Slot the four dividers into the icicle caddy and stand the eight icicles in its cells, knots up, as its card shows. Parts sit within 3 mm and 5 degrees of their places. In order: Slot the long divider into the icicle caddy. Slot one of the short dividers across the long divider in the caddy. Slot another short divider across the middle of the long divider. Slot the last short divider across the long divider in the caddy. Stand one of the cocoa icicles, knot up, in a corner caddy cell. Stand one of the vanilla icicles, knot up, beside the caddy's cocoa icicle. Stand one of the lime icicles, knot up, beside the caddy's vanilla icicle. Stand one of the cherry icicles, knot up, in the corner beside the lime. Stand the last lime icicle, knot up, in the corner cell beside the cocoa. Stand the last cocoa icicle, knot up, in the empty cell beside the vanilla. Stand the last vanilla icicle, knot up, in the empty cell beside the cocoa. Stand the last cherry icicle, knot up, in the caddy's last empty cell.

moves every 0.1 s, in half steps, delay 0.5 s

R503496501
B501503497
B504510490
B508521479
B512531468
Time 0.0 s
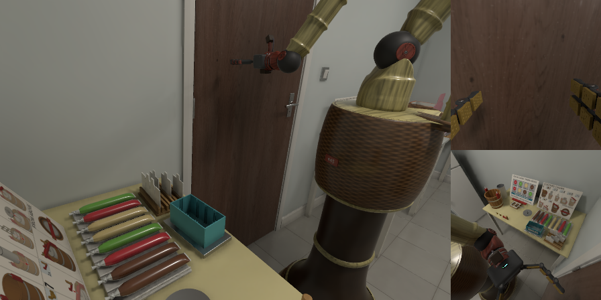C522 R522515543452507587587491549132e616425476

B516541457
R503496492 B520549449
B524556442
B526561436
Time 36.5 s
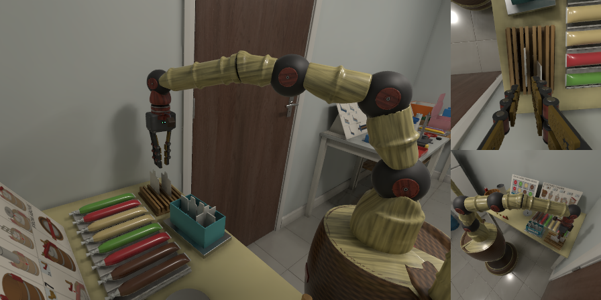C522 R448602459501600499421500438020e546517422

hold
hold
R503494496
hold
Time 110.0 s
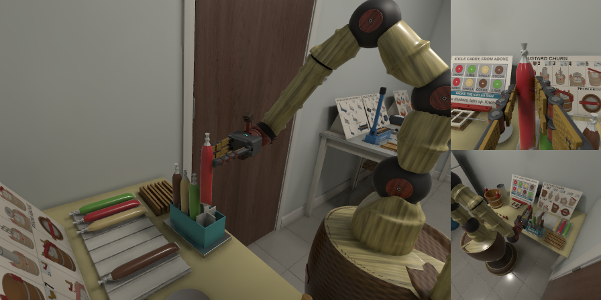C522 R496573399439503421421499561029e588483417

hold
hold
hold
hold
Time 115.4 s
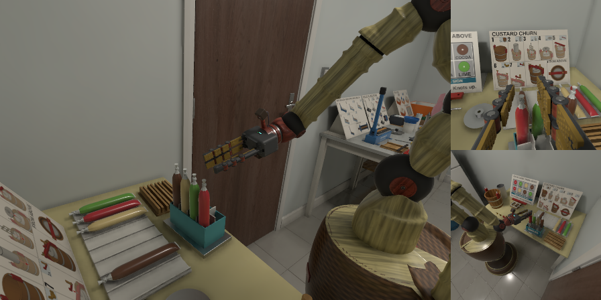C522 R496573400420532450446495584037e611473399

R416502519520496473500
R411506519520496473500
R405518519522496472500
R404530522527498474500
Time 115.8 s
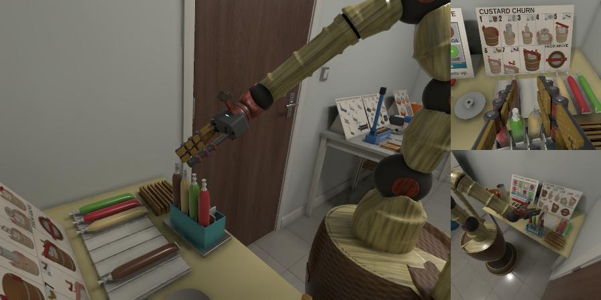C522 R478572404433556452440497580037e600470403

R407544523529502477500
R411552523531504481500
R417564520531504485500
R419568521531504487500
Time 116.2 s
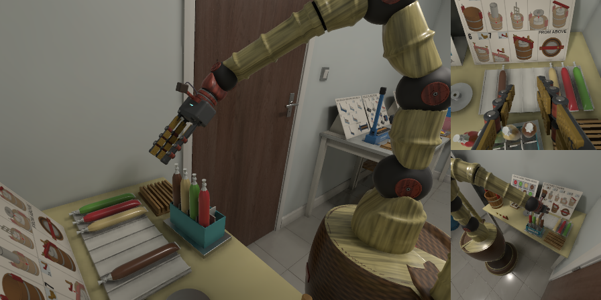C522 R460573407448574458436499577037e583472406

R423574524531506490500
R423574524531506490500
R425576523532506489500
R425574523533506491500
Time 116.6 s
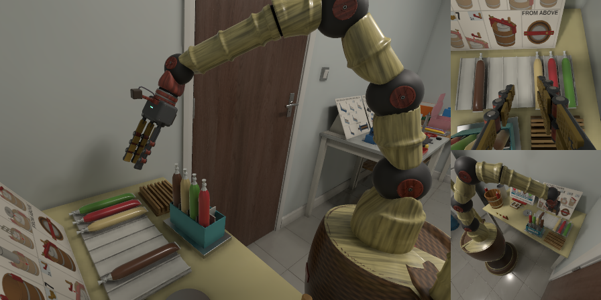C522 R440582411463589474435496576037e561481408

R428572521531506491500
R436566520527504491500
R451552517522504494500
R467536514516502497500
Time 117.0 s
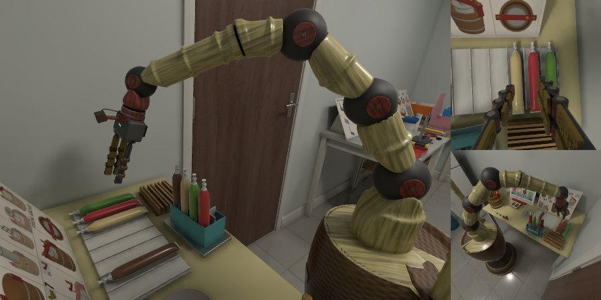C522 R423597416472596495437486576037e541496405

R486516507510500497500
R499502503504500500500
hold
hold
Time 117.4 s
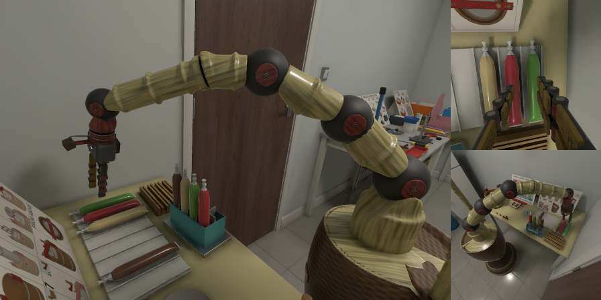C522 R407612420480597516438475574037e523517401

hold
hold
hold
R504496505
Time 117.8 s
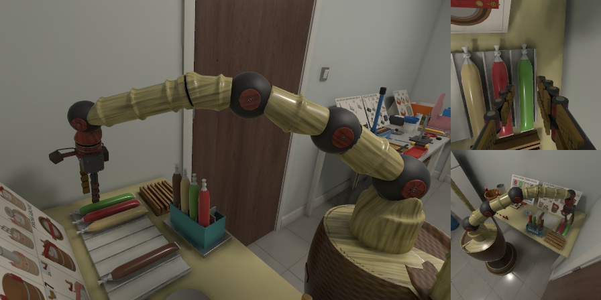C522 R402617421483596524438471573037e518528400

hold
hold
hold
R500514504
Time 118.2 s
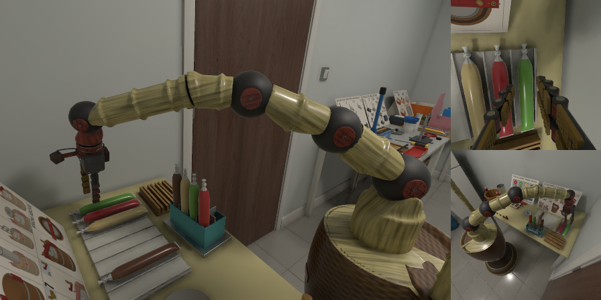C522 R402617421482596524438471573037e518527400

R495530509
R494546514
R494544514498500501500
R496538511
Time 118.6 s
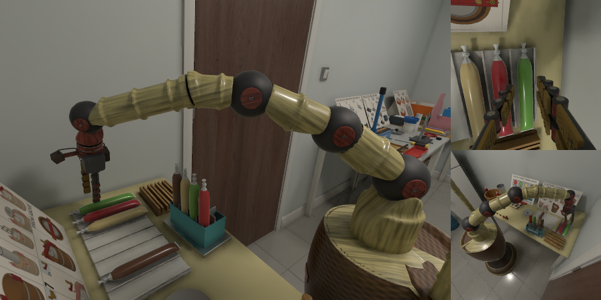C522 R402617422482596524438471573037e518527400

R497526508
hold
R503502501
hold
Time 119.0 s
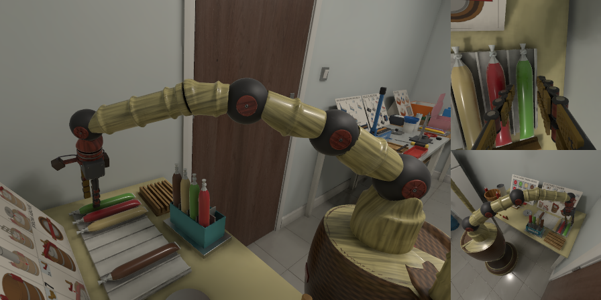C522 R401624424483596524438471573037e516531401

R504498500500500500463
hold
hold
hold
